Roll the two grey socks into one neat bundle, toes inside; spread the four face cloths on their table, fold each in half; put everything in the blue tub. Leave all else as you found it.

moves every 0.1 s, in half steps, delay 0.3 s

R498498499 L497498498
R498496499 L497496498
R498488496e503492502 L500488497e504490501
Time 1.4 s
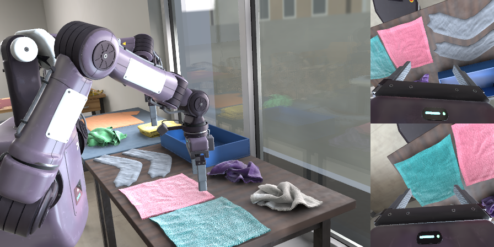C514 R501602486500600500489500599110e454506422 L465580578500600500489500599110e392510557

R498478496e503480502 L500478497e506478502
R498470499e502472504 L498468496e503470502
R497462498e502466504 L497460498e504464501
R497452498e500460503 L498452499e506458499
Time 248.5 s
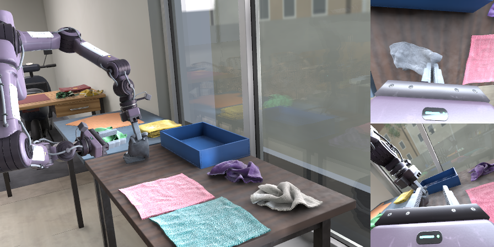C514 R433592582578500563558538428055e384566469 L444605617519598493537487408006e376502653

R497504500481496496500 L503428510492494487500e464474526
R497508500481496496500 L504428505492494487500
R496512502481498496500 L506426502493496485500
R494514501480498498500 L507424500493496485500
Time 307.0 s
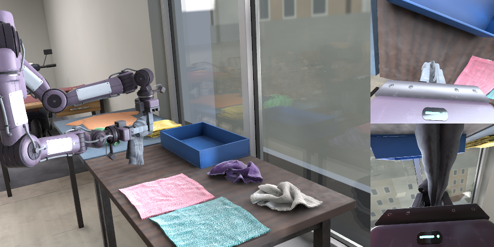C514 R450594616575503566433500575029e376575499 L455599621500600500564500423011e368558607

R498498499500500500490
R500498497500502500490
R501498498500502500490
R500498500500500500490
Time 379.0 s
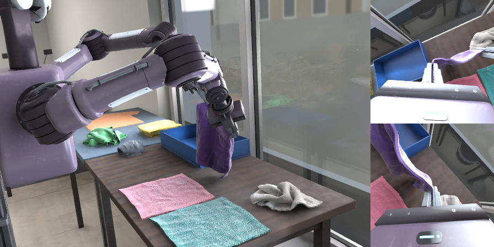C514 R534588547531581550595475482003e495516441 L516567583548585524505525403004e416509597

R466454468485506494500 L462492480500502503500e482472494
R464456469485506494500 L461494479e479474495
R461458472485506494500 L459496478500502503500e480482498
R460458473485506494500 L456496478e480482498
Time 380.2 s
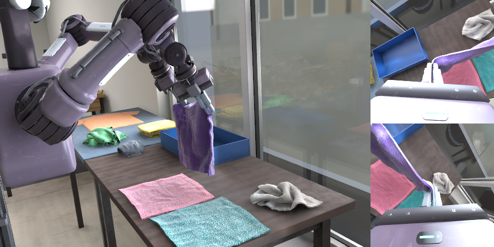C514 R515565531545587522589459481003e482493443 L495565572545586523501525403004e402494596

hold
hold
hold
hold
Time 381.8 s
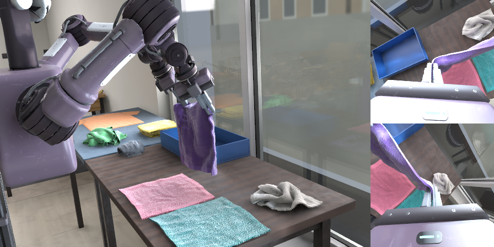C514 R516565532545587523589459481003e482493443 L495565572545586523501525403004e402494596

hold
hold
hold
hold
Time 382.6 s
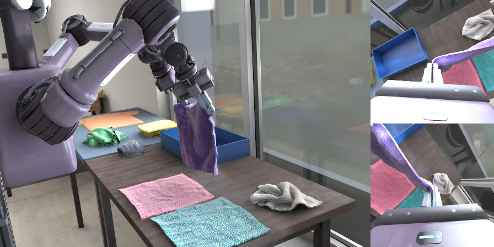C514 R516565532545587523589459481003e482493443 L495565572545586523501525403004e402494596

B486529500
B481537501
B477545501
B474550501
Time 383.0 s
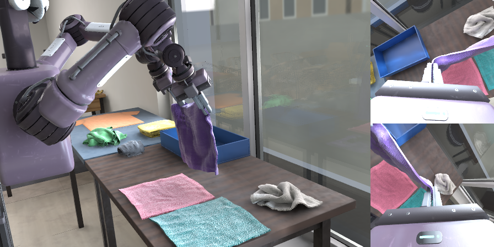C514 R512565534544587523589460480003e479493445 L491565575544586523501526403004e399494598

B473554500
B471557500
B471558500
B471557501
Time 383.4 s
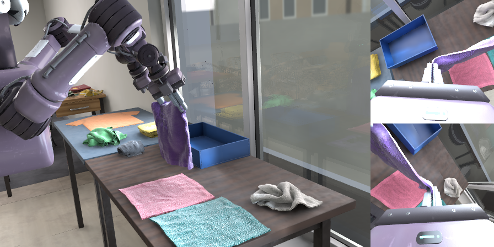C514 R492565549545587523589459481003e461493458 L471565590545586523501525403004e381494611

B472554501
B474550501
B477544500
B481537500
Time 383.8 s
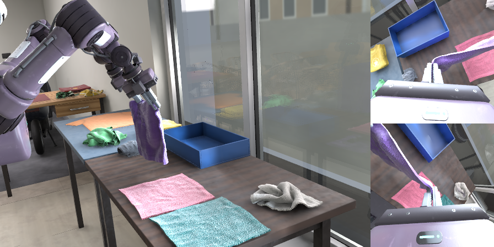C514 R468565567545587523589459481003e438493476 L448565607545586523501525403004e358494628

B486529500
B490520501
B495511500
hold
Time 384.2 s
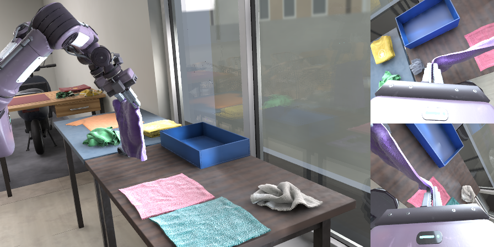C514 R451565579545587523589459481003e420493489 L430565620545586523501525403004e340494641

hold
hold
hold
hold
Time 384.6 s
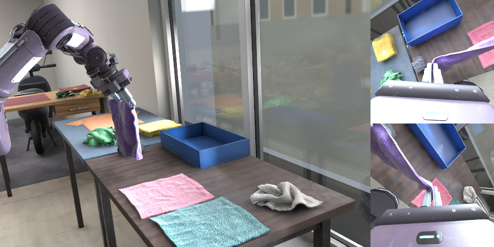C514 R448565582545587523589459481003e415493493 L427565623545586523501525403004e335494645

hold
hold
hold
hold
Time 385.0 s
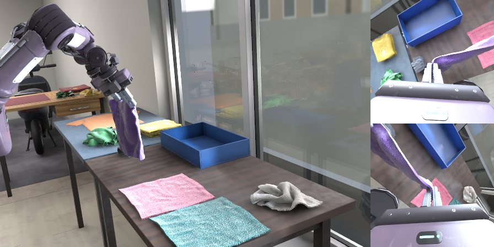C514 R448565582544587523589459481003e415493493 L427565622545586523501525403004e335494645

hold
hold
hold
hold
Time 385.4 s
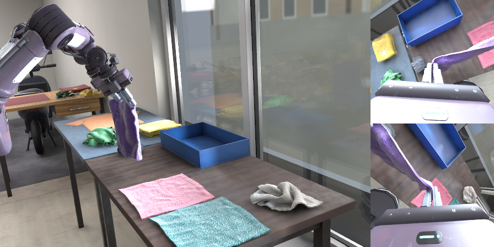C514 R448565582544587523589459481003e415493493 L427565622545586523501525403004e335494645

R467500484e494492491 L465500487e483494503
R435502470e480476480 L434502475e462480502
R427502467e479476482 L427502472e462482502
R437504471 L436504473
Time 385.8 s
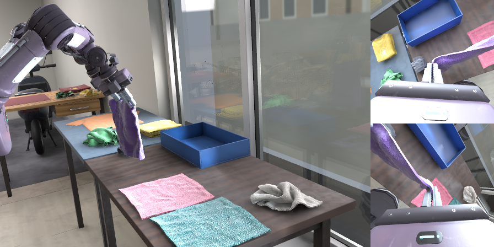C514 R447565581544587523589459481003e415493493 L427565622545586523501525403004e335494645

R452512478 L450512481
R464518481 L462516487
R472518484 L471518489499502502500
R475516487 L474518488
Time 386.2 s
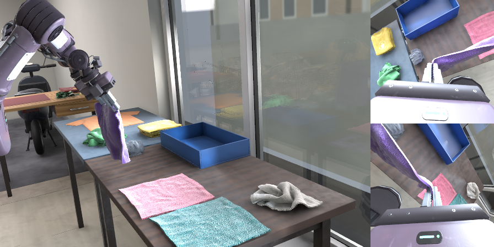C514 R433566575545586523589459481003e411489488 L412566616545586523501526403004e326491646

R481518491 L479518492
R489520495 L488520496
R501530498 L500530503
R512538504 L511538508
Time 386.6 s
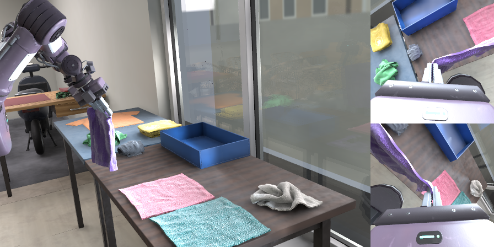C514 R427570572545587523589459481003e411489487 L406571614545586522500525403004e324493648

R523546509 L521546512e526514502
R531550512 L529550514e535526506
R543552519500500500500 L540552519
R554550524 L552552528500500503500
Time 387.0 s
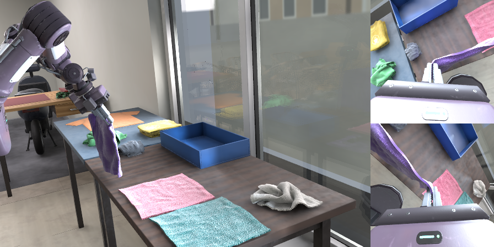C514 R428578573544587523589459481003e414491490 L407578615545587522500525403004e326495650

R565550530499500502500 L564550534
R571550532 L569550535499502502500
R565550530500500500500 L564550534499502502500
R557548527500500500500 L556550528
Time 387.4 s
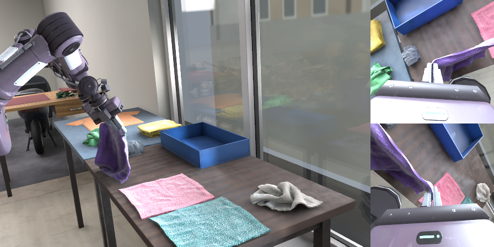C514 R439590578544587522590460481003e419498495 L417590621543587522500525403004e334501651

R554548524499500502500 L551548525499500502500
R551548525499500502500 L550548526e542528483
R550548524500500503500 L551548525499500502500e542534483
R551550525 L551550525500500503500e542548486
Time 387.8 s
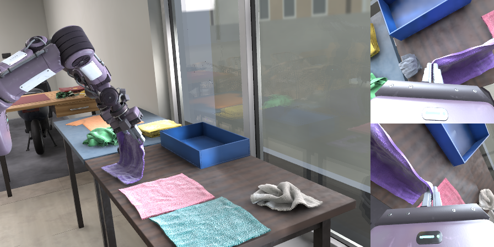C514 R453602585542588521590461482003e423506502 L432602628542588521499524403004e344509650

R556556526499500502500e511562540 L553556526500500503500e544562487
R556558528498500503500e511578540 L554560527498500503500e545568483
R553558526e504574542 L553558526498500503500e544560473
R546552521499500502500 L546550521499502502500
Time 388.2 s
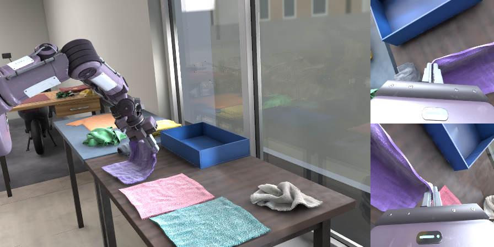C514 R463612590541589521591463482003e425515510 L442612633540589520499523403004e353517647

R535538516500500503500 L533538516499502502500
R526526512 L525528513499500502500
R519522509500500500500 L520522510
R515520506 L517518507
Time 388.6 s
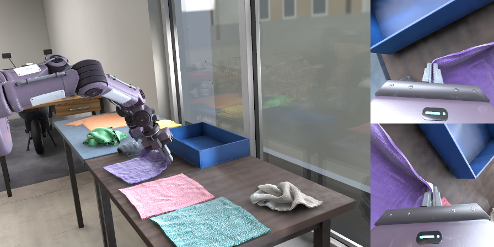C514 R477627597538591519592465482003e426530519 L455627640538591519498521402004e361529642

R512514504500500500500 L511514505
R506508502499500502500 L505508504500500503500
L500502500
R498498499 L498498499500500500500
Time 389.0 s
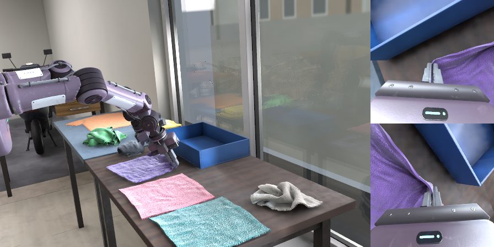C514 R481631599537591519592466482003e424536524 L459631642537591518498520402004e366535638

hold
hold
hold
hold
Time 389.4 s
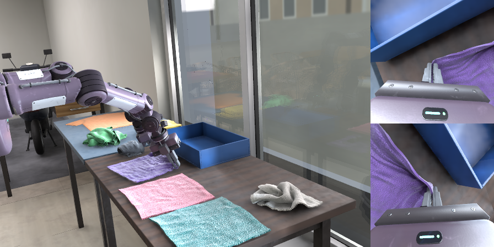C514 R482633599537591518593466483003e423537526 L460633642536591518498520402004e367536636

L499498502
hold
L498498499
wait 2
R504498495500500500510 L496500505500500500510
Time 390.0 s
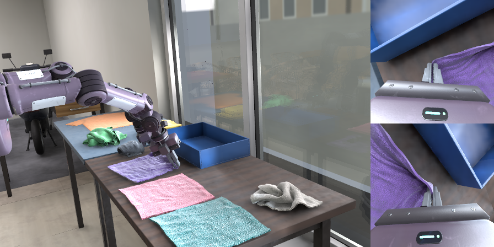C514 R482633600536591518593466483003e423537526 L460633643536591518498520402004e367536636

R509498494500500500523 L497498510500500500522
R512498494 L498498513
R513494492500500500525 L495496516500500500526
R512488497 L498490513
R512482497500500500504 L498482516500500500517
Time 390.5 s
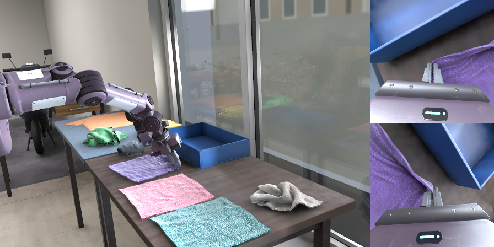C514 R483633599536591518593467483012e423538527 L460633644536591518498520402004e367537636

R514476495 L499474514
R510470493503502500500 L497468510501498498500
R504468491510512503500 L496466502498490496500
R500466490517522507500 L497466498493482493500
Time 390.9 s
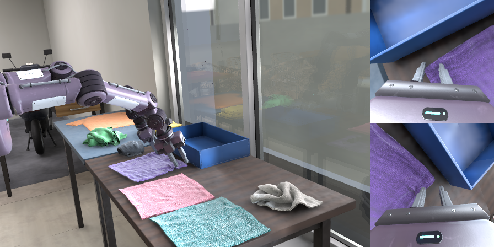C514 R487631599536591518593467483034e423538527 L460631648536591518498520402034e366536637

R497464488520526510500 L497464493491476489500
R497460488520526510503 L495462489491476489503
R492458487520526510500 L495458486493476490500
R489456487520526510505 L496454482491476491504
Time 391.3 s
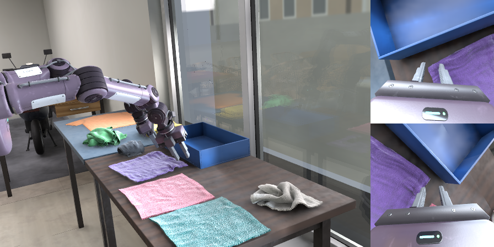C514 R488623597535591522591472470034e425534523 L461623649538590519509517402034e364533640

R486452485521526508500 L496452475491476491500
R483448485521526508500 L496450472493476490500
R479446485520526510500 L496446468491476489500
R477448484520524510500 L495448466491478491500
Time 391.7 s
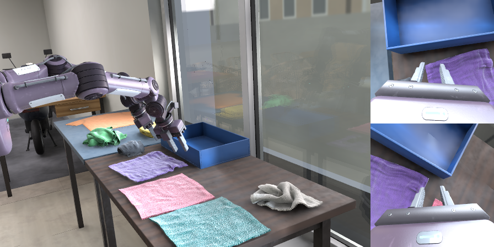C514 R487614595534589529584485448039e428531512 L460614646542589520528509404038e361529643

R485468489513516507500 L495468479496486495500
R494490495 L497490490
hold
L499500502
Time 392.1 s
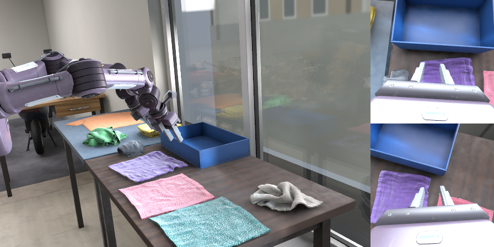C514 R483603591534586537573500432039e430527499 L459603639545587522544500410038e359525644

hold
hold
hold
L497498498
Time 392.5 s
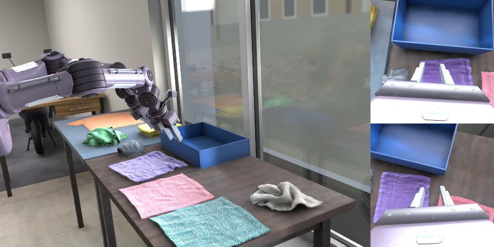C514 R483603592534587536573500431039e430527498 L460603639545587523545500411038e359525643

hold
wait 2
B501498500
B502493500
L498498499 B504486500
